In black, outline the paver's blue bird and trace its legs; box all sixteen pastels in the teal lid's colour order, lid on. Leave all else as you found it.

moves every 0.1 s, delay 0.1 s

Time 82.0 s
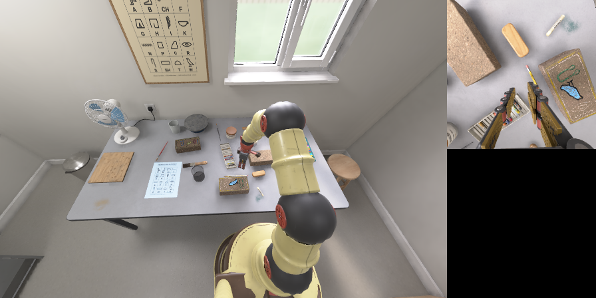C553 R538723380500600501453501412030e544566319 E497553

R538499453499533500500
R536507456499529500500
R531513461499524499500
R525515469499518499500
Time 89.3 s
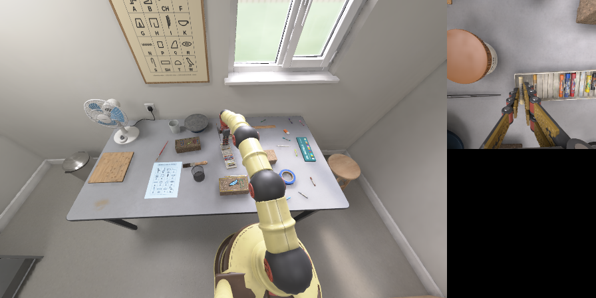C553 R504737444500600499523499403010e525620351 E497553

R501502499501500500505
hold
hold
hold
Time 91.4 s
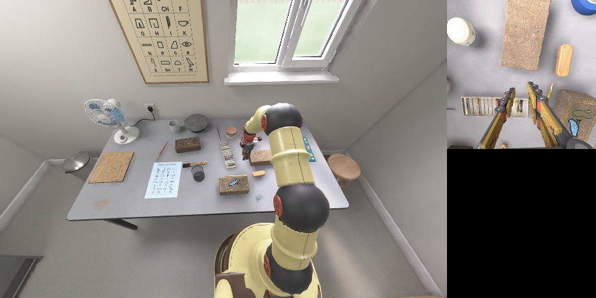C553 R543722395500600502532502405030e547572325 E497553

R546501444499496500500
R547505444499496499500
R546507444499496499500
R546507444499497499500
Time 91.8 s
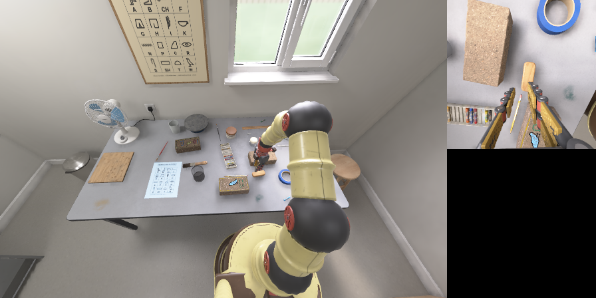C553 R562724373499600501537501407030e558565315 E497553

R546507444499497499500
R546507444499497499500
R545507445499497499500
R541507450499498499500
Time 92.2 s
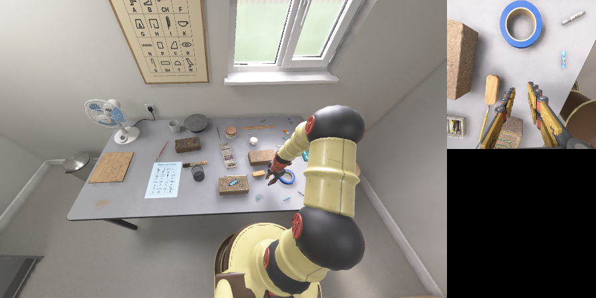C553 R580727350499600501541501409030e569563306 E497553

R536506456499498499500
R529504464
R523503471499499499500
R516502481
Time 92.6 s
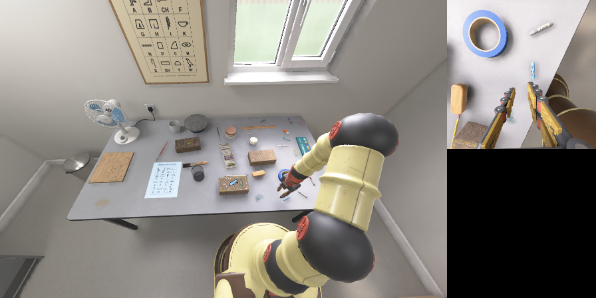C553 R594730333499600501543501410030e578563300 E497553

R509501488
R504499494
R501499497
hold
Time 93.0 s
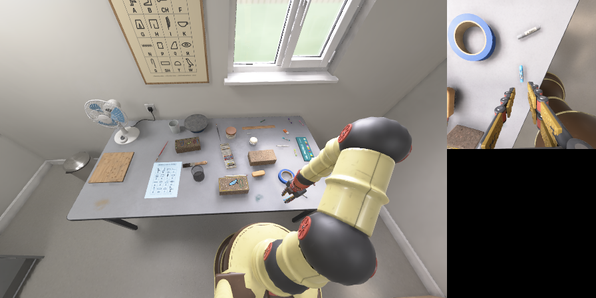C553 R597731329500600500544500410030e580563299 E497553

hold
hold
hold
R499499500
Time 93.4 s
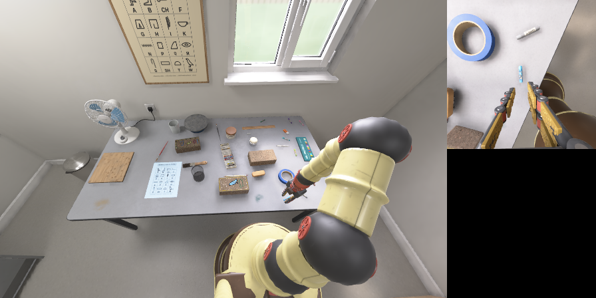C553 R598731329500600500544500410030e580563299 E497553

hold
hold
hold
R500498500500504500500
R501498501500509500500
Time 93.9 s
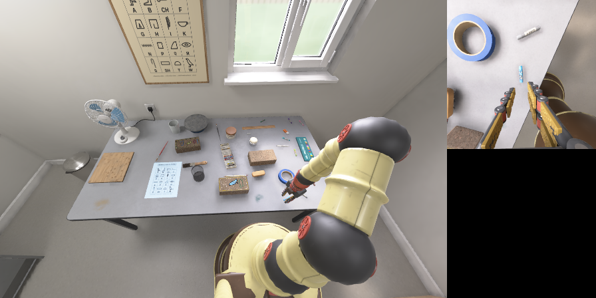C553 R598731329500600500543500410030e580563300 E497553

R504498502500517500500
R505499502500525500500
R506499503500531500500
R506499503500534500500
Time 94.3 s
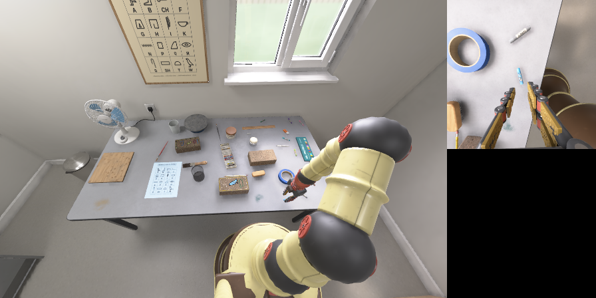C553 R599731330500600500517500401030e581564300 E497553

R506498503500535500500
R505498502500535500500
R504498502500536499500
R504498502500536499500
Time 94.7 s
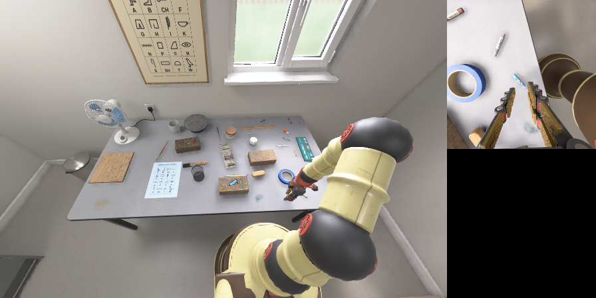C553 R602731332499600500473500404030e582564300 E497553

R504498502500535500500
R504499502500535500500
R504499502500536500500
R504498502500536500500
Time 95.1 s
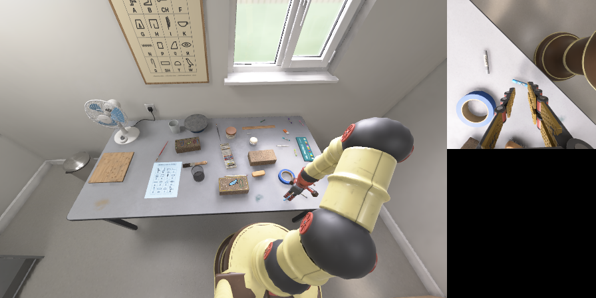C553 R604731333500600500425500434030e583565301 E497553

R505498502500535500500
R504498502500535500500
R504499502500536500500
R504499502500536499500
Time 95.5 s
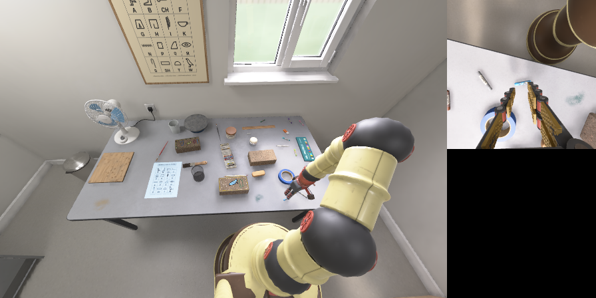C553 R606731334499600500402500480030e584565301 E497553

R504499502500535499500
R504498503500535500500
R505498502500535500500
R506498503500535500500
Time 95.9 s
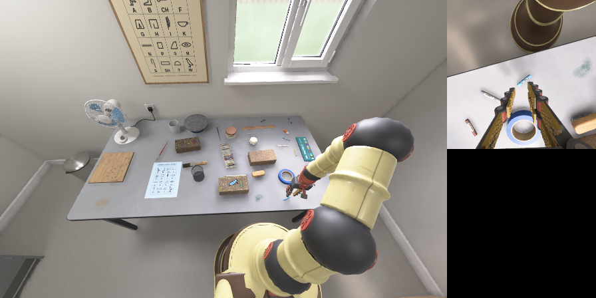C553 R608731335500600500403500524030e585565302 E497553

R505498503500531500500
R505498503500527500500
R504498501500522500500
R503498501500518500500
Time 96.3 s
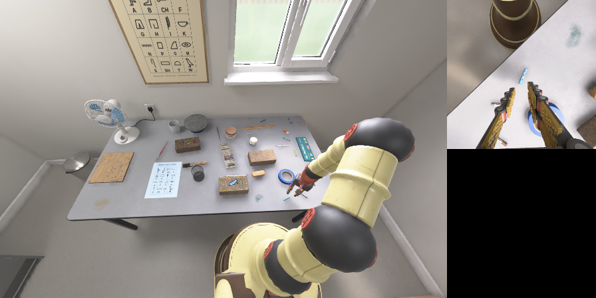C553 R610731337500600500423500564030e586566302 E497553

R502498501500512500500
R501499501500507500500
R501499500500503500500
hold
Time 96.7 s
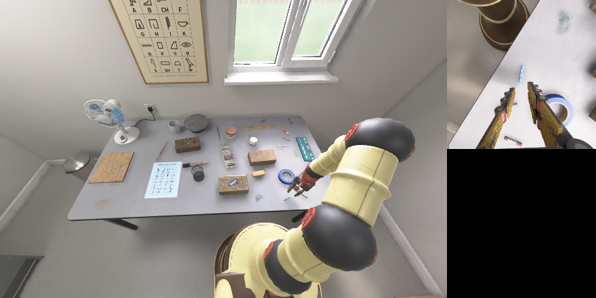C553 R611731338500600500437500578030e587566302 E497553

hold
hold
hold
R496502496500503499500
R492507493500506499500
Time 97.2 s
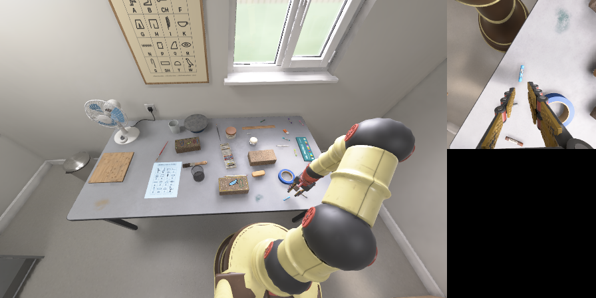C553 R611731337500600500439500579030e587567302 E497553

R486514489500513500500
R483519487501517500500
R485522489500514500500
R491520493500507500477
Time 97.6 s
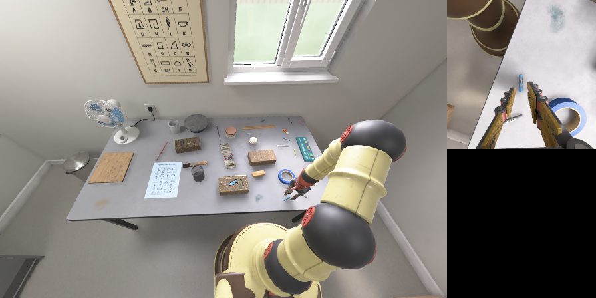C553 R606738333500600500454500589030e587569304 E497553

R497514497
R499508498
R500502499
R499500499
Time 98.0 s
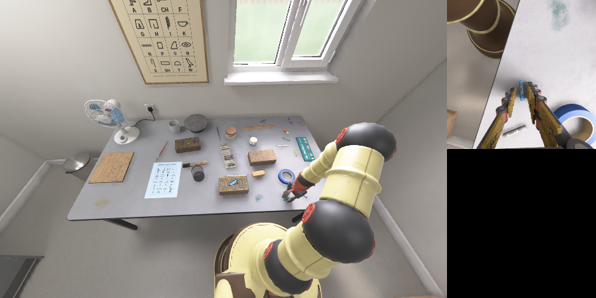C553 R605744332500600500457500590019e589575307 E497553

hold
hold
hold
R497491501500500500497
R492482504500500500497
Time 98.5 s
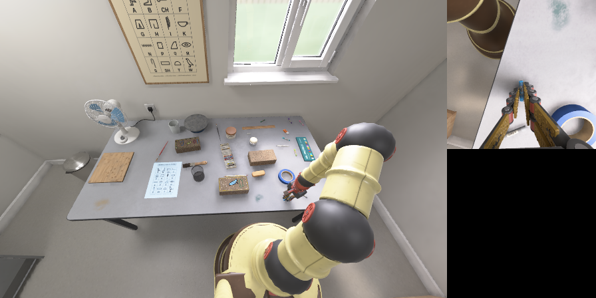C553 R605744332500600500457500590010e588574307 E497553

R481473514500501500497
R468470523500501500497
R455474533500502500497
R447480539500503500497
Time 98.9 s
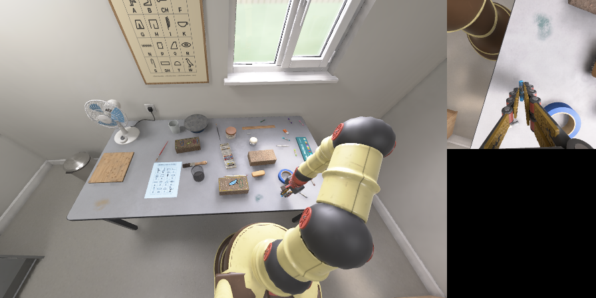C553 R595734340500600500458500591010e576566307 E497553

R443485542500504501500
R443487543501504501500
R443487543501504501497
R443487542500504502500
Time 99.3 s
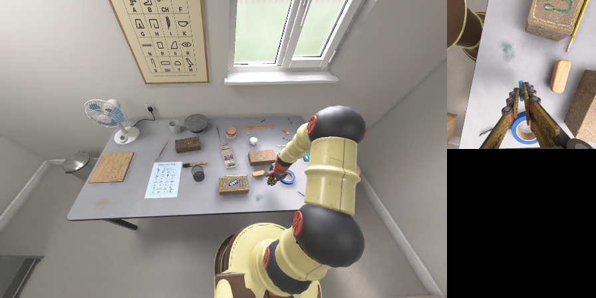C553 R576728355501600500462501592010e565564311 E497553

R443487542500505502497
R443490542501505501497
R443496543501505501497
R443504543501505502500
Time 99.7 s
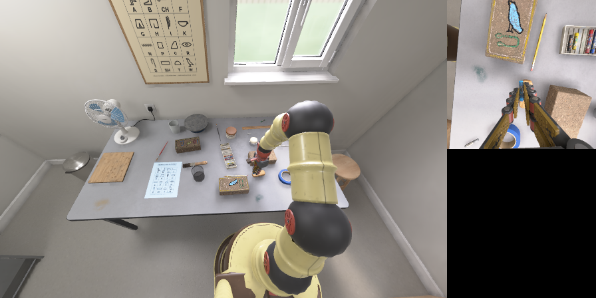C553 R550724374502600500469501595010e547567319 E497553

R445512542500504502500
R447516540501503501500
R452516536501503501500
R458514531501503501500
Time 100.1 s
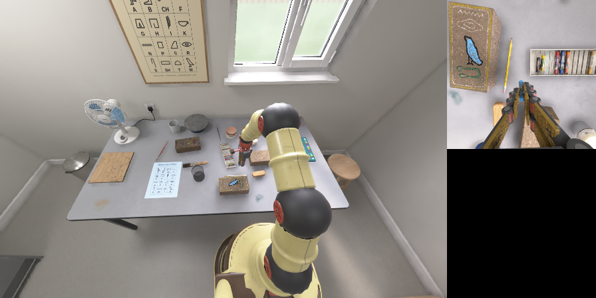C553 R531728389501600499474501596010e538575327 E497553

R466511525
R474508519501501501500
R483505513
R490503508501501501500
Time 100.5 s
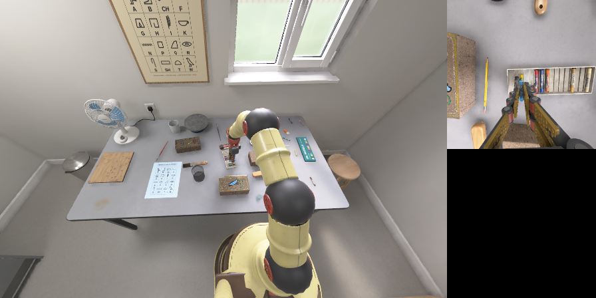C553 R516733400501600499476501597010e530584333 E497553

hold
hold
R501498499
hold
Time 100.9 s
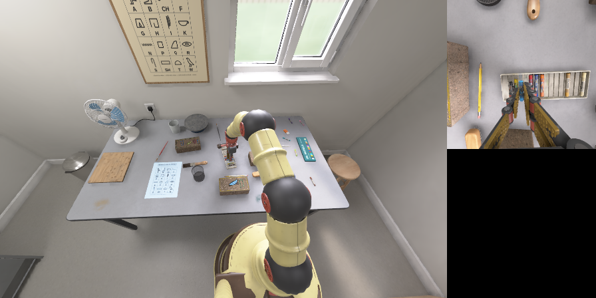C553 R513734403500600500477500597010e529586334 E497553

R500499499500500500497
R501499499500500500497
hold
R502498499500500500497
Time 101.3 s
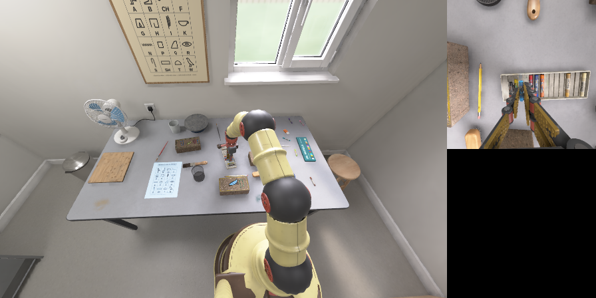C553 R513734403500600500477500597010e529586334 E497553

R502498499500500500497
R502498499500500500497
R501499499500500500497
R501499499500500500497
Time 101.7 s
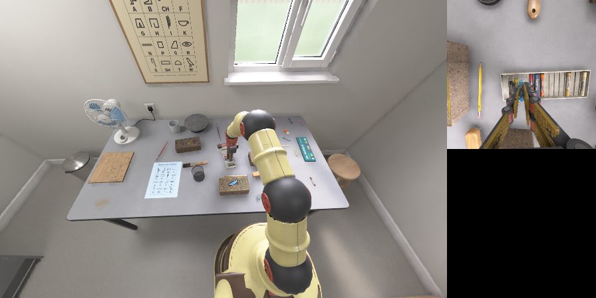C553 R514734403500600500477500597010e529586334 E497553

hold
R501498499500500500497
R501498499500500500497
R501498499500500501497
R501498499501500501497
R501502499501500500497
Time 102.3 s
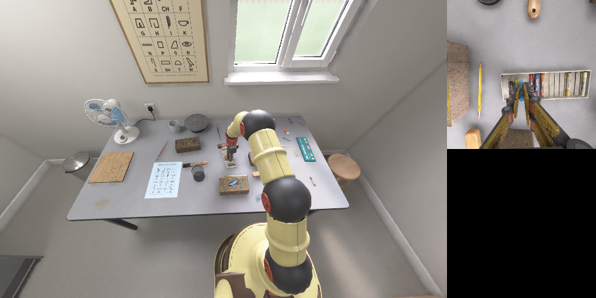C553 R514735403500600500477500597010e529586335 E497553

R500508498
R500513498
R500512499
R501507500500500501510
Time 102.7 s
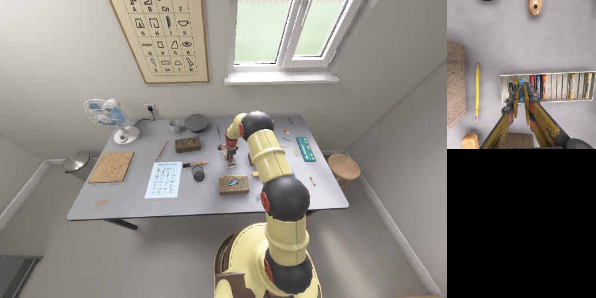C553 R513739402500600500477500597010e529588336 E497553

R501502499500500501505
hold
hold
hold
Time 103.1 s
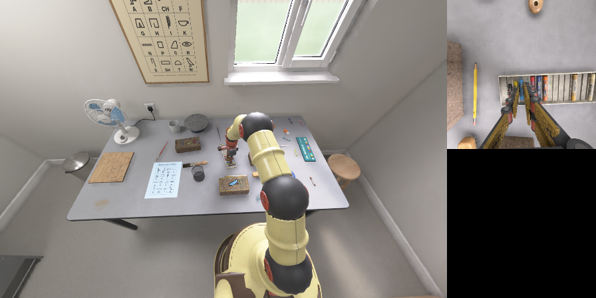C553 R513740402500600500477500597014e529590336 E497553

hold
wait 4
R500497499
hold
hold
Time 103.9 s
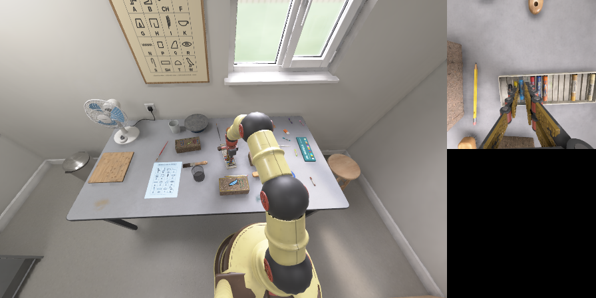C553 R513740402500600500477500597015e529590336 E497553

hold
R504491498
R510484495500500500515
R524479487500502500500
R539479478500505500500
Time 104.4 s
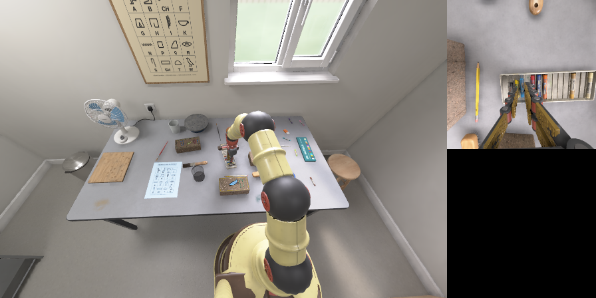C553 R515737401500600500477500597015e530587335 E497553

R551481472500508500500
R558484469500510500500
R561489466499512500500
R561491467499513499500
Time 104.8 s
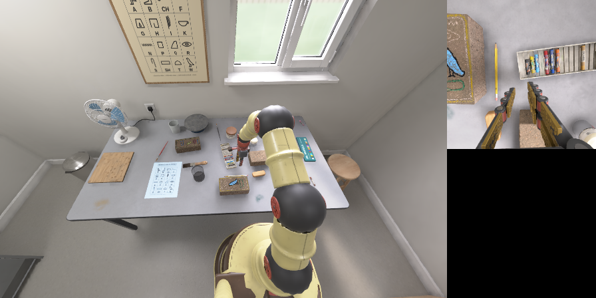C553 R537730390499600501489499599030e544575326 E497553

R561494466499514499500
R561497466500515499500
R562499466500516499500
R562499466499517499500
